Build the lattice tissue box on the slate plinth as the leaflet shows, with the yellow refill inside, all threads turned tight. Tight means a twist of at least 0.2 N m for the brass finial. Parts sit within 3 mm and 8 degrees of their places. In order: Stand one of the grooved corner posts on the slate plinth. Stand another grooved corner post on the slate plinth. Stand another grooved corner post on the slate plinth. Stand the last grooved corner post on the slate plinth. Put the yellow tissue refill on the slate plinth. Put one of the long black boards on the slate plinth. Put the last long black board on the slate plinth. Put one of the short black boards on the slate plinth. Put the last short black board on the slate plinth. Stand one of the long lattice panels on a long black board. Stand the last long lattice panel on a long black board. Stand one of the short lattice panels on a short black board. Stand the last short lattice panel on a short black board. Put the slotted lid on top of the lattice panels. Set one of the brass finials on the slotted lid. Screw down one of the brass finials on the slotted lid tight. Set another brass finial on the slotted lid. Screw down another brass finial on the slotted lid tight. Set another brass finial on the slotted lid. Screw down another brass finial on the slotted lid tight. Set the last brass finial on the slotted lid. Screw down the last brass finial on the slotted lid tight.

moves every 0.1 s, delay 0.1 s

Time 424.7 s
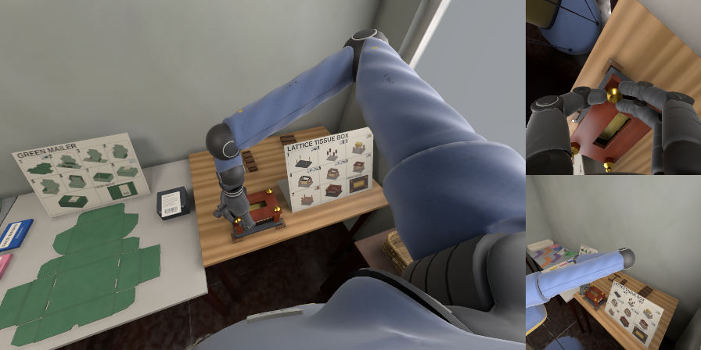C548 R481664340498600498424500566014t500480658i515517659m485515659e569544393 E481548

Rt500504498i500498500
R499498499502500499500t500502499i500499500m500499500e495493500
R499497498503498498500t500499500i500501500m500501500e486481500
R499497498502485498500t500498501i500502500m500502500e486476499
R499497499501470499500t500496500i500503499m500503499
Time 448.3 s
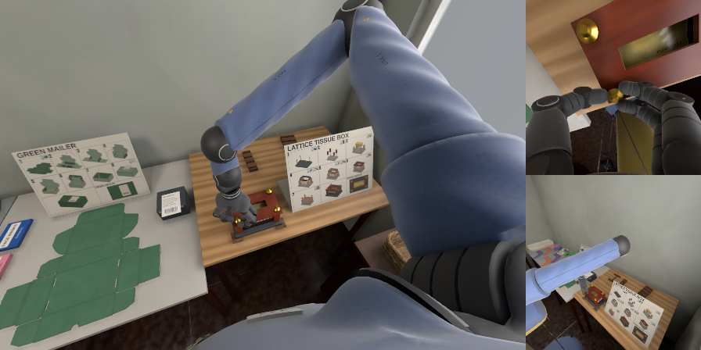C548 R480665340500600500598500481013t500481658i515517660m485516659e559528391 E481548

R500499500500546500500e505505500
R500499500500546500500
R500499500500546499500
R500499500500546499500e505507501
R500499499500546500500
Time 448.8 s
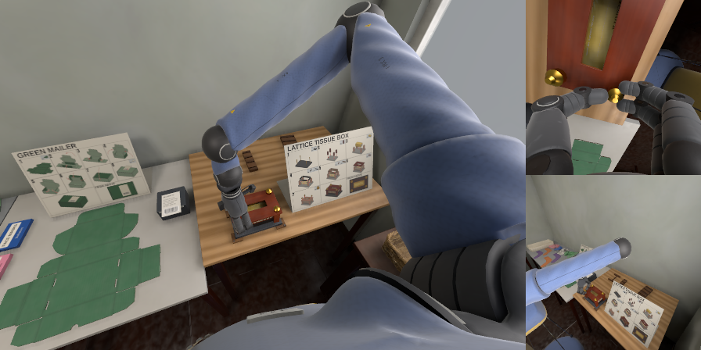C548 R480665341500600500548500412013t500481658i515517660m485516659e561531392 E481548

R501499499500546500500e507506500
R501499499500546500500
R501499499500546500500
R501499499500546500500e506505500
R501499498500546500500
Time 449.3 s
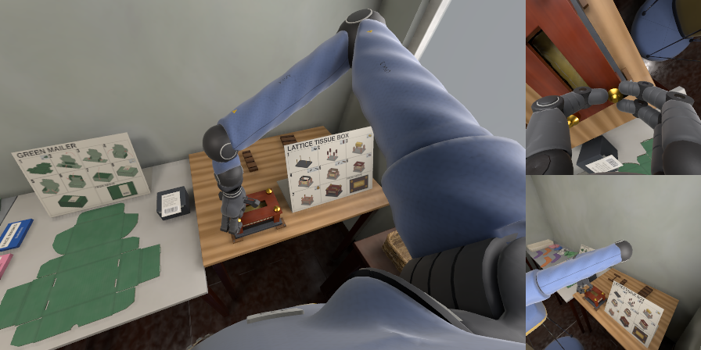C548 R481665341500600500462500408013t500481658i515517660m485516659e564535392 E481548

R500499498500546500500
R500499498500546500500e504507500
R500498498500546500500
R500498498500546500500e505505500
R500499498500546500500
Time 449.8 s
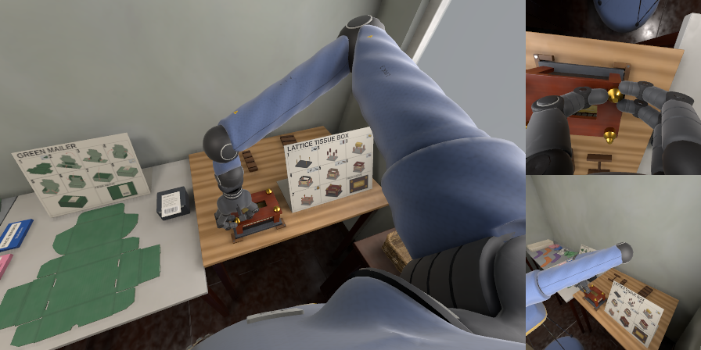C548 R481665340500600500404500472013t500481658i515517660m485516659e565538392 E481548

R500499498500546500500e505505500
R500499498499546500500
R500499497500546500500i500494497m500496499
R500498498500535500500e502503499
R499498498500517500500
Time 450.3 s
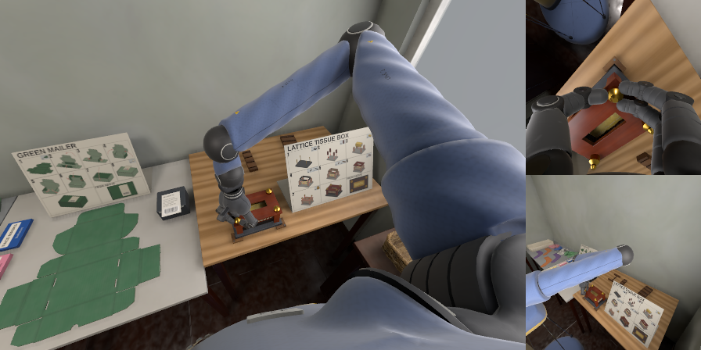C548 R481665340500600500418500557013t500481658i515517660m485516660e566540392 E481548

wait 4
Rt500502499i500497498m500498499
Rt500501500i500499500m500499500
Rt500498500i500502500m500502500
R500499499t500497500i500503500m500503500
Rt500496500i500504500m500504500
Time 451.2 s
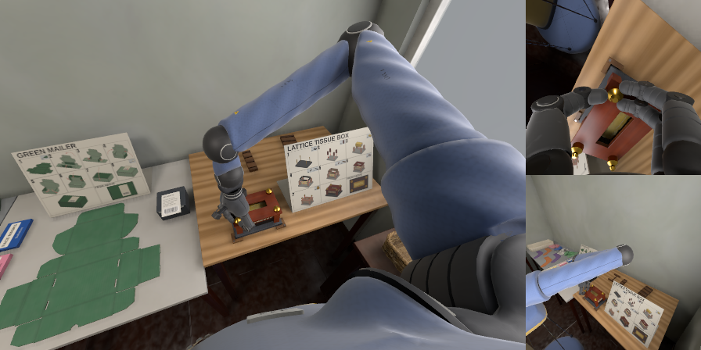C548 R481664340500600500427500568015t500480658i515518661m485517660e565540392 E481548

Ri500503500
Rt500499500i500503500
hold
hold
hold
R499499499500489500500m500501500
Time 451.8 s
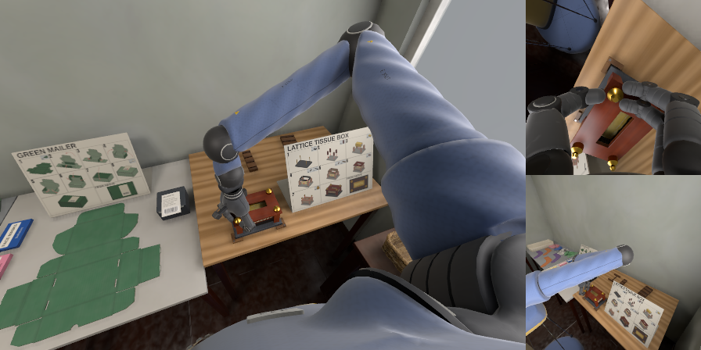C548 R481665340500600500427500568023t500477658i515523660m485521660e566540392 E481548

R499498499500470500500
R500498500500458500500e503496499
R500498500500455500500m500501500
R499498500500454500500
R499499500501454500500e499495499
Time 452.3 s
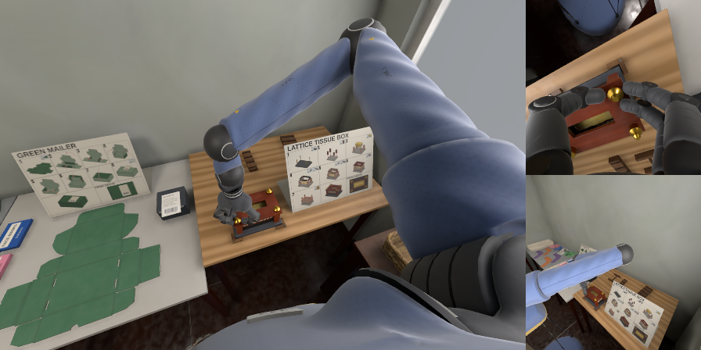C548 R481664340500600500400500509023t500477658i515523660m485522660e566538392 E481548

R499499499501455500500
R498498499500454500500
R498498500500454500500t500499501e501495499
R499499500500454500500
R498499499500454500500
